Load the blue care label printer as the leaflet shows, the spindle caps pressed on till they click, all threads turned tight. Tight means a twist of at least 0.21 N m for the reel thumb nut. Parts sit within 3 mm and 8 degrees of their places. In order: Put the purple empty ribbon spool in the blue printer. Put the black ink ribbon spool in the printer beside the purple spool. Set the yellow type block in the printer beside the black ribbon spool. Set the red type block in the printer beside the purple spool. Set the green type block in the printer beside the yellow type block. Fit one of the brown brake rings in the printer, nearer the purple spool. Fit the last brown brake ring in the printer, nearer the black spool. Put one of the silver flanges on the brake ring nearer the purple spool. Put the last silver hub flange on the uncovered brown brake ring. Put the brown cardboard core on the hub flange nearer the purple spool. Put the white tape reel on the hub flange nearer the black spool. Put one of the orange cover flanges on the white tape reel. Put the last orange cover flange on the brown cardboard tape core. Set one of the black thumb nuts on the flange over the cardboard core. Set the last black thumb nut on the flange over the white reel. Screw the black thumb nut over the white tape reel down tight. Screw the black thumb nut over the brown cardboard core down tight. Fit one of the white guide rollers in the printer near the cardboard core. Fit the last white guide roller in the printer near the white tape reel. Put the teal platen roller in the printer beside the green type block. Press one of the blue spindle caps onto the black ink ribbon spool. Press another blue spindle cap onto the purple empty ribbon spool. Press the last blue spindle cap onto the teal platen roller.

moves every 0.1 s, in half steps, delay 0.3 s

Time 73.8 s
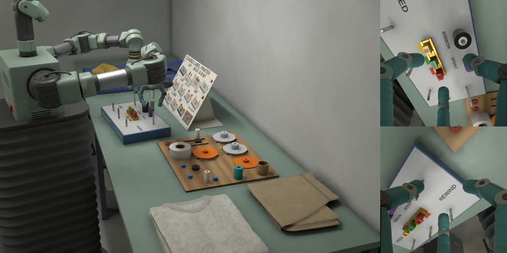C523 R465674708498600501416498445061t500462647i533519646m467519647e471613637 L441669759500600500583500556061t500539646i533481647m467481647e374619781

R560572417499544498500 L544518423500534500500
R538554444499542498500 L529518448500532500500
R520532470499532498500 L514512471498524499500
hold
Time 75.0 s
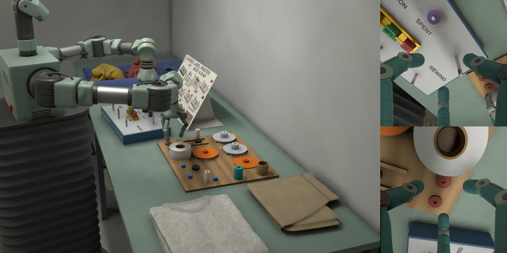C523 R485695681500600500401500486061t500461647i534519646m467519647e476628611 L456674734500600500597500525061t500539646i533481647m467481647e394620767

L495496503
hold
hold
hold
R499516498t500504500i497498500m503498500
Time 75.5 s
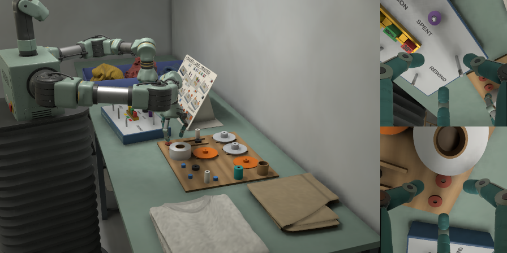C523 R485695681500600500401500486061t500461647i534519646m467519647e476628612 L456673735500600500597500525061t500539646i533481647m467481647e394620767

R499534498t500505500i496498500m504498500
R499552498t500505500m504498500
R499558498t500505500i496498500m504498500
R498554499t500505500i496498500m504498500
R499548498t500505500i496498500m504497500
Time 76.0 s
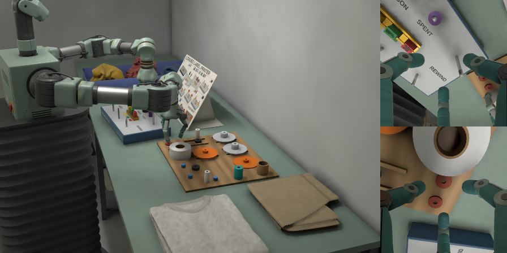C523 R485697681500600500401500486056t500465647i532518646m469518646e476629612 L456673735500600500597500525061t500539646i533481647m467481647e394620767

R498534499501500498500t500505500i496498500m504497500
R496524499t500505500i496498500m504497500
Rt500505500i496498500m504498500
Rt500505500i496498500m504498500
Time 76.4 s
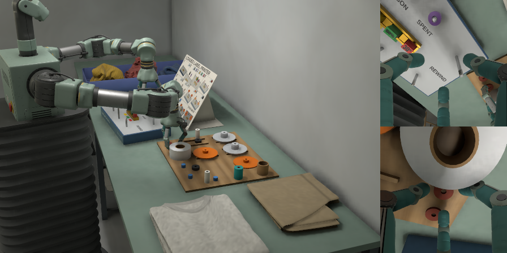C523 R485706681500600500401500486045t500471647i527515646m474515646e475634612 L456673735500600500597500525061t500539646i533481647m467481647e394620767

Rt500505500i496498500m504498500
Rt500505500m504498500
Rt500505500i496498500m504498500
Rt500505500m504498500
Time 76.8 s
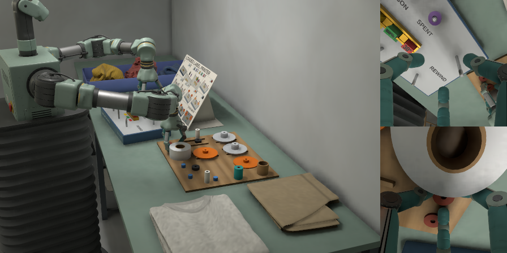C523 R485709681500600500401500486034t500477647i523513646m478513646e475636612 L456673735500600500597500525061t500539646i533481647m467481647e394620767

Rt500501500i499499500m504497500 L498498499
Rt500503498i496497498m504497498
Rt500505497i493496497m507496496
hold
R499498498t500506498
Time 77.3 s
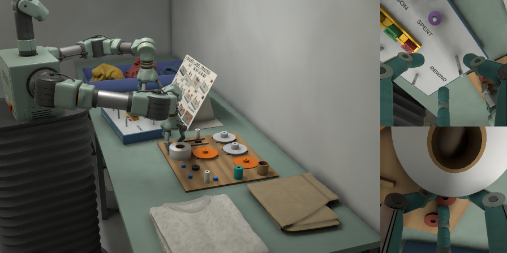C523 R485709681500600501401500486026t500482647i520511646m482511647e475636612 L456673735500600500597500525061t500539646i533481647m467481647e394620767

Ri494496498
R499496498m505497499
Ri495497498m506497498
R499494498t500503499i494496497m507496497
R499492498t500504498i492496496m508496496
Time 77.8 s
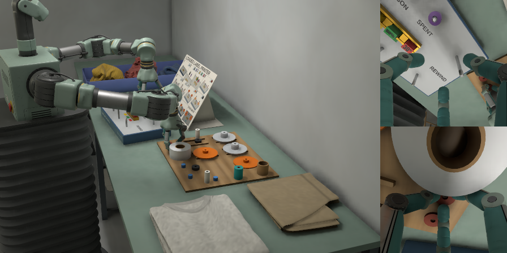C523 R485708681500600500401500486018t500487645i516510645m484509645e475636612 L456673735500600500597500525061t500539646i533481647m467481647e394620767

R498488499t500505498i491496496m509495496
R496484499t500506497i490495495m509495495
R496476499t500507497i489495495m510494495
R496464499
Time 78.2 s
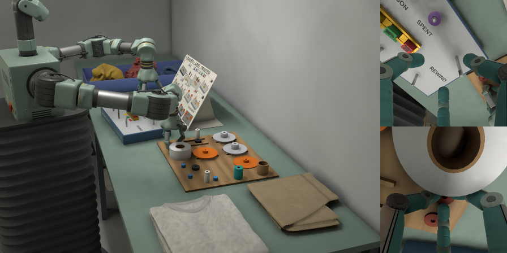C523 R485708681500600500401500486017t500486645i517508645m485509645e475636612 L456674735500600500597500525061t500539646i533481647m467481647e394620767

R498440499
R497420495t500507496 L502496492
R498416470 L521486460
R494424436 L546478419
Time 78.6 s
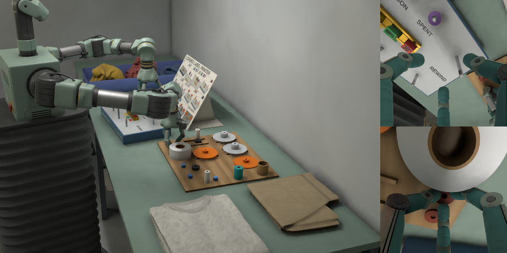C523 R485706681500600500401500486017t500486645i517508645m485508645e475634612 L456673735500600500597500525061t500539646i533481647m467481647e394620767

R494444393 L570480378
R494460360 L585498351
R494478339 L586540349
R493488334 L581582360e580560358
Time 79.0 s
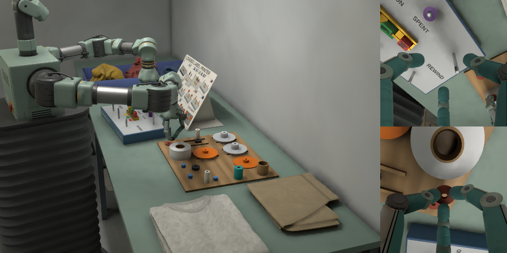C523 R485694678501600500401501486017t500486645i517508645m485508645e476627608 L459672731500600500597500525061t500539646i533481647m467481647e397619764

R491500347 L567610381
R490508369 L555616403
R491514402 L539596432
R493516434 L525572455
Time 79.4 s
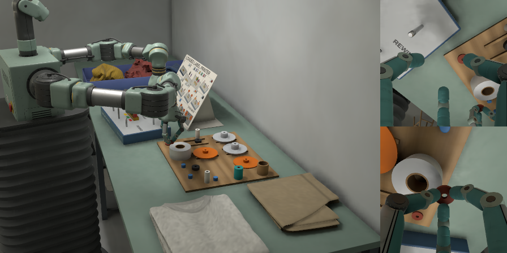C523 R485689655501600501401501486017t500486645i517508645m485508645e474623586 L472676709499600500597501525061t500539646i533481647m467481647e412621744

R496514462 L513544476
hold
hold
R496498499
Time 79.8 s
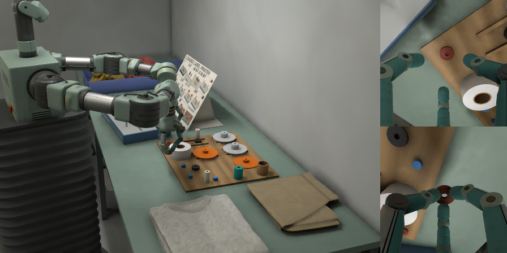C523 R484691637500600501401501486017t500486645i517508645m485508645e468624569 L480692696499600500597501525061t500539646i533481647m467481647e418631728

hold
hold
L494516498t500496500i496502500m505503500
L494536500
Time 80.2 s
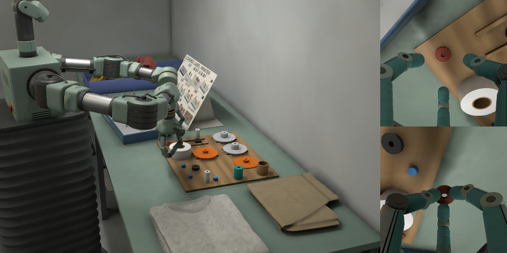C523 R484693635500600500401500486017t500486645i517508645m485508645e467625567 L481695694500600500597500525061t500539646i533481647m467481647e418633726

L494554500t500496500i496502500
L494560500t500496500i496502500m505503500
L496554501t500496500i496502500m505503500
L496546501t500496500i496502500m505503500
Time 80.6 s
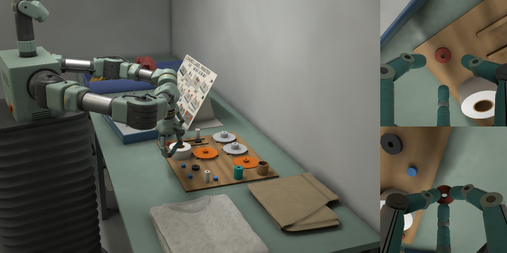C523 R484693635500600500401500486017t500486645i517508645m485508645e467625567 L481698694500600500597500525053t500535646i530483647m471483647e418634726

L496532501t500496500i496502500m505503500
L496522501t500496500i496502500m505503500
Lt500496500i496502500m505503500
Lt500496500i496503500m505503500
